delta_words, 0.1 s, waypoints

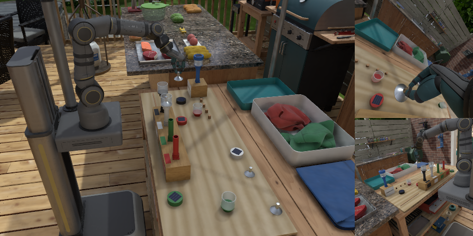R 8 567 1260, 0 100 2, 97 0 -24, 2, tips 13 28 104, 14 48 105, 5 38 53. Base. Camera 872, 0 55 84, 100 0 0

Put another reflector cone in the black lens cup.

R left 74 up 6 near 12 cw 6 close 1t501511497i501490496m500500500 B500500500
